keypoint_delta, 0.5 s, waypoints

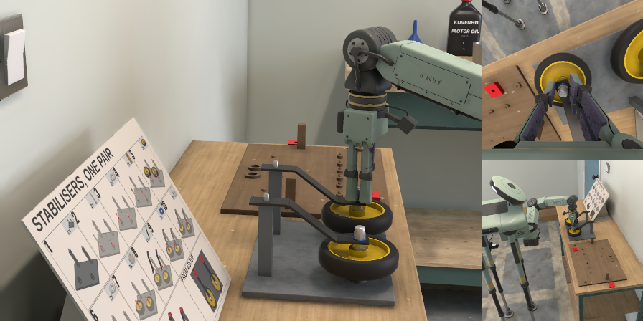R 214 447 1256, 0 100 1, -48 1 -88, 24. Base. Camera 551, 0 30 95, 100 0 0

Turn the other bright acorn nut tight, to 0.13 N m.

R493499504475500505526500494 B500500500
